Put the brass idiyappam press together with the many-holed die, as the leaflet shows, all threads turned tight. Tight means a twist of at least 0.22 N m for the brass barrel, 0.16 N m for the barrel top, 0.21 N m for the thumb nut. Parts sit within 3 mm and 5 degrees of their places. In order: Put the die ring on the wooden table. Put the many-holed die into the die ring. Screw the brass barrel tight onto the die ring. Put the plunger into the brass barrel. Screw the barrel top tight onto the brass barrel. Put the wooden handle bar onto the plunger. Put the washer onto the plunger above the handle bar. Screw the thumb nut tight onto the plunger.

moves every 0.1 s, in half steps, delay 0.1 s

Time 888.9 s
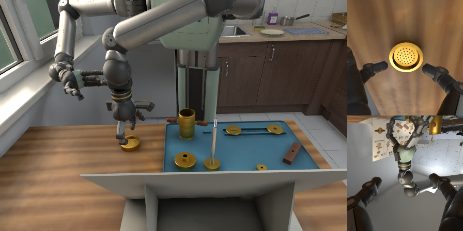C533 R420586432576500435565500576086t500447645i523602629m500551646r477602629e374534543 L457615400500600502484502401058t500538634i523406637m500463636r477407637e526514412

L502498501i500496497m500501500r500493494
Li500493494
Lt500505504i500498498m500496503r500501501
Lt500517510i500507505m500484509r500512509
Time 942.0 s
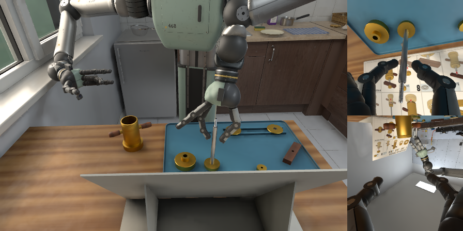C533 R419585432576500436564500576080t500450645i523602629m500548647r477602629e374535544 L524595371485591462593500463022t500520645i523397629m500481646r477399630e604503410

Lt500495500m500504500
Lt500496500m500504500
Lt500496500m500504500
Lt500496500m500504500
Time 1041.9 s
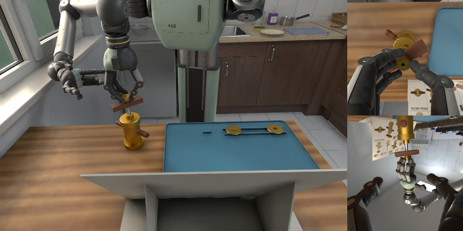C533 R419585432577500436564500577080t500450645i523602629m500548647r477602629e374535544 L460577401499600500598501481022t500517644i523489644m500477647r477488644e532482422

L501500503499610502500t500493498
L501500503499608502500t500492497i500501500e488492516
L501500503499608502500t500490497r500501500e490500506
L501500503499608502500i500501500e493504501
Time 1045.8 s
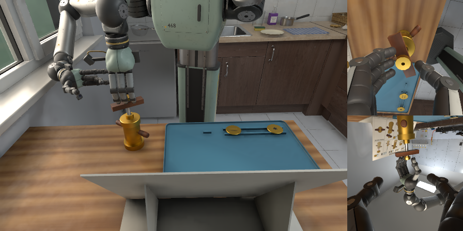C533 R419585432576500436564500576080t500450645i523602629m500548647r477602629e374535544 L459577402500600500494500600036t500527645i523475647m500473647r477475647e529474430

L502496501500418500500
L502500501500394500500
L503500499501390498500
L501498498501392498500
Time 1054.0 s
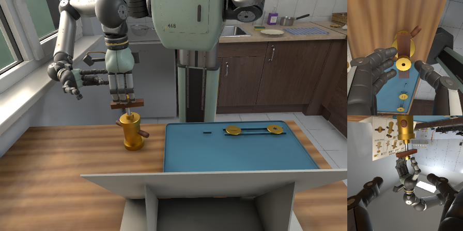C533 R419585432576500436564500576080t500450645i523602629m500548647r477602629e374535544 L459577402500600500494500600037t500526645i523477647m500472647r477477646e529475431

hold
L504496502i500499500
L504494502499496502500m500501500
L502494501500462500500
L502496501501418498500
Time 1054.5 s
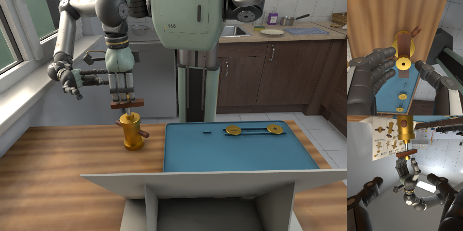C533 R419585432576500436564500576080t500450645i523602629m500548647r477602629e374535544 L459577402500600500489500599035t500527645i523475647m500475646r477475646e529474431

L503498499501396498500
L501500498501392498500
L503500499501390498500
L503498499499390497500
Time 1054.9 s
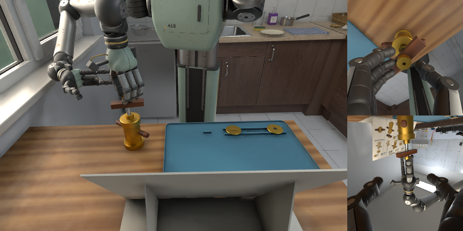C533 R419585432576500436564500576080t500450645i523602629m500548647r477602629e374535544 L459577401500600501422499562035t500527645i523475647m500475646r477475646e531479426

L502498501499392497500
L502500501501392498500
L503500499500392500500
L503500499501392498500
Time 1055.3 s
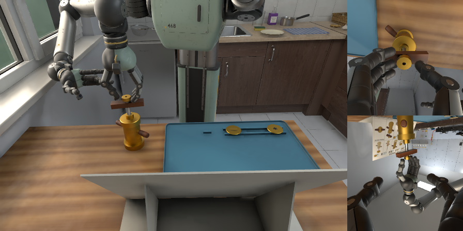C533 R419585432576500436564500576080t500450645i523602629m500548647r477602629e374535544 L459576401500600500401500484035t500527645i523475647m500475646r477475646e532485421

L504498502501390498500e495516493
L504498502501390498500e495502502
L504498502501392498500e495502502
L504498502501390498500e495504502
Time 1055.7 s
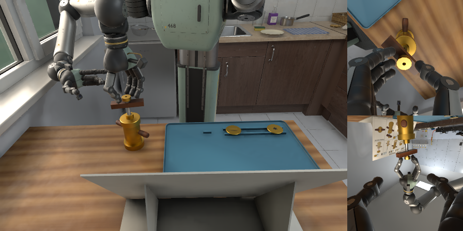C533 R419585432576500436564500576080t500450645i523602629m500548647r477602629e374535544 L459577401500600500446500416035t500527645i523475647m500475646r477475646e532488418

L504500500501390498500e495502502
L504500500501390498500e495500502
L504498502501388498500e497502501
L505498504501390498500e496500503
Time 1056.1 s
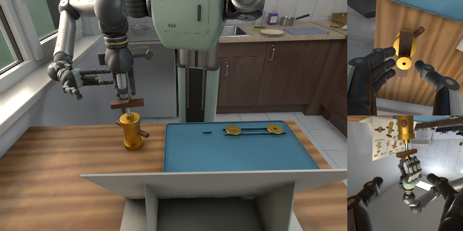C533 R419585432576500436564500576080t500450645i523602629m500548647r477602629e374535544 L459577401500600500527500404035t500527645i523475647m500475646r477475646e532488418

L505498503501392498500e498504499
L504498502500392500500e496506498
L504500502500390500500e497502501
L504500502501388498500e496500503
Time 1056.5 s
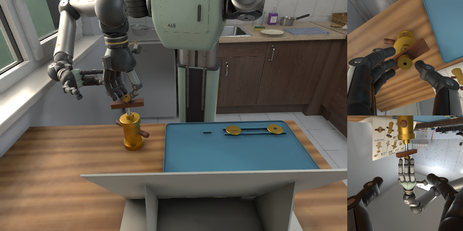C533 R419585432576500436564500576080t500450645i523602629m500548647r477602629e374535544 L459577401500600500590500456035t500527645i523475647m500475646r477475646e532488418

L503498504503390499500e496504500
L503498504503390499500e496502503
L504498502501388498500e497504501
L504498502500392500500e496504498
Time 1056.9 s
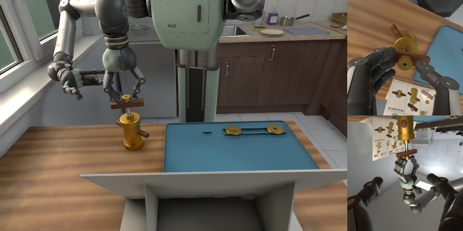C533 R419585432576500436564500576080t500450645i523602629m500548647r477602629e374535544 L460577401500600500593500537035t500527645i523475647m500475646r477475646e532488418

L504500502500426500500
L504500502
L502498501500496500500
hold
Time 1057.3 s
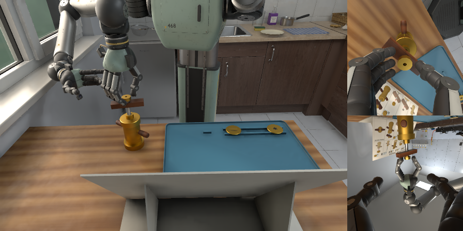C533 R419585432576500436564500576080t500450645i523602629m500548647r477602629e374535544 L460577401500600500569500573035t500527645i523475647m500475646r477475646e533489417

L503498504t500499500i500501500m500501500r500501500
Lt500496500i500505500m500504500r500504500
Lt500495500m500505500r500505500
L504500502i500505500
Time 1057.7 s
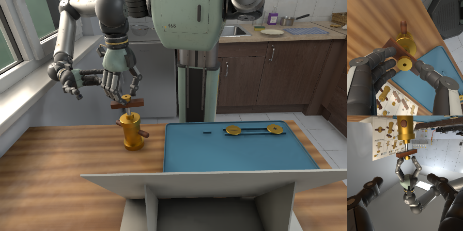C533 R419585432576500436564500576080t500450645i523602629m500548647r477602629e374535544 L459577401500600500569500573031t500526645i523477647m500476646r477477646e533489417

Lt500496500i500505500m500505500r500505500
Lt500496500m500505500
Lt500493498i500503499m500503499r500503499
Lt500484494i500507497m500508497r500507498
L504498502t500478490i500510496m500512495r500510496
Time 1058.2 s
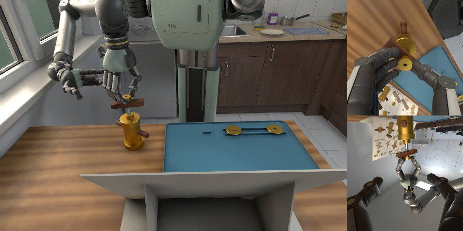C533 R419585432576500436564500576080t500450645i523602629m500548647r477602629e374535544 L459577401500600500569500572024t500521645i523482647m500480647r477482646e533489417

Lt500481492r500508497
L502498501500502500500i500507498m500516495r500506498
L502498501500538500500t500487495i500503500m500518495r500502500
L504498502499582502500t500489496i500500501m500516496r500500501e495480515
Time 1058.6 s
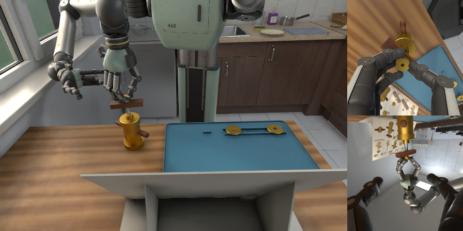C533 R419585432576500436564500576080t500450645i523602629m500548647r477602629e374535544 L460577402500600500569500572021t500515643i523491643m500477647r477491643e533489417

L504500502499604502500t500492497i500498501m500514497r500498501
L504498502499610502500t500493498i500497501m500512497r500497501
L502498501499610502500t500495498i500496501m500511497r500497501e489474523
L502500501499610502500t500496499m500510498r500496502
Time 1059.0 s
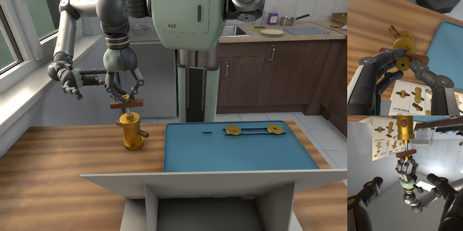C533 R419585432577500436564500577080t500450645i523602629m500548647r477602629e374535544 L460577401500600500600500509022t500517644i523491644m500477647r477490644e533484421

L503500504499610502500t500497499i500497501m500509498
L503500504499610502500m500510497e487478527
L504500502499608502500i500498501e487484523
L502500501499610502500m500509498r500499500e489496510
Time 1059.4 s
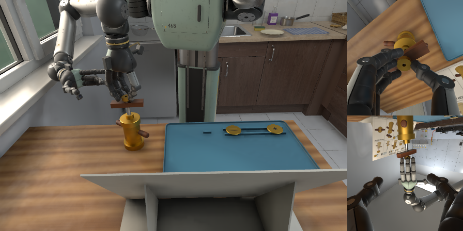C533 R419585432577500436564500577080t500450645i523602629m500548647r477602629e374535544 L460577401500600500573500432022t500519644i523488645m500479647r477487646e531478426

L502500501499610502500e493504501
L501500503499610502500e494504499
L501500503499610502500e494504499
L501500503499612502500e494506499
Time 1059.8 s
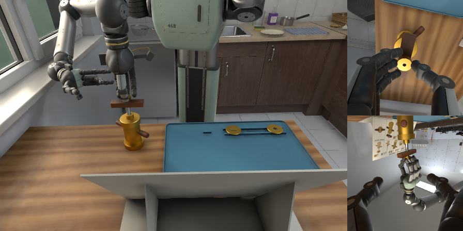C533 R419585432576500436564500576080t500450645i523602629m500548647r477602629e374535544 L459577401500600500499500400022t500520645i523487645m500479647r477486646e530477427

L501500503499612502500e496506500
L503500504499610502500e496506500
L503500504499608502500e495502502
L503500504499608502500e496504500
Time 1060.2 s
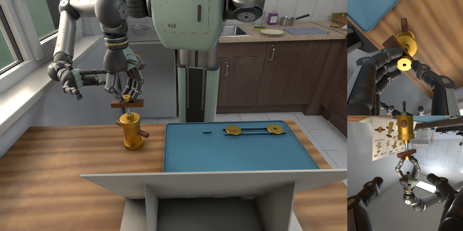C533 R419585432576500436564500576080t500450645i523602629m500548647r477602629e374535544 L459577401500600500424500435022t500520645i523487645m500479647r477486646e530477427

L503500504499610502500e496502500
L503500504499610502500e495502502
L503500504499610502500e495502502
L503500504499610502500e498504499
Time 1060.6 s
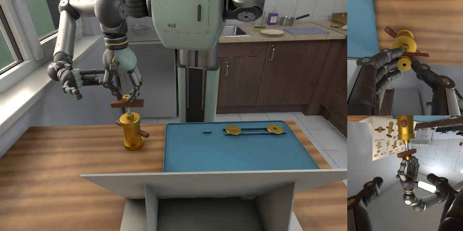C533 R419585432576500436564500576080t500450645i523602629m500548647r477602629e374535544 L459577401500600500401500512022t500520645i523487645m500479647r477486646e530477428

L505500504501610503500e498502499
L505500504501612503500e498504499
L504500502498612504500e497502501
L504500502498606504500
